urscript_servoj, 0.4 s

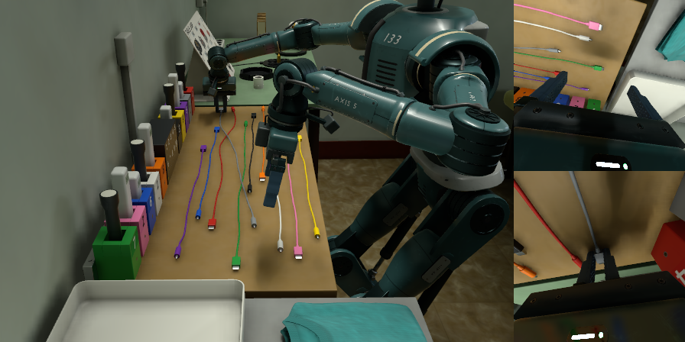R joints 69 64 -81 62 66 -79 97, 480 -599 15, -3 -34 -94, 100 -9 0, 16. L joints 85 74 -74 117 87 -90 34, 427 329 180, 21 -3 -98, 14 99 0, 110. Torso joints 317. Base. Camera 541 1215 638, -9 -90 -43, -99 11 -2
servoj([1.1981, 1.1097, -1.4072, 1.0761, 1.1553, -1.3722, 1.6998]) # right
rq_move(218) # right
servoj([1.4810, 1.2878, -1.2957, 2.0377, 1.5128, -1.5750, 0.5958]) # left
rq_move(0) # left
set_torso([0.317])
set_base([0.000, 0.000, 0.0000])

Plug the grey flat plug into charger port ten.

servoj([1.3271, 1.1707, -1.4371, 1.1787, 1.1710, -1.4667, 1.6625]) # right
rq_move(255) # right
servoj([1.4826, 1.2867, -1.2947, 2.0361, 1.5140, -1.5772, 0.5951]) # left
set_base([0.000, 0.000, 0.0003])
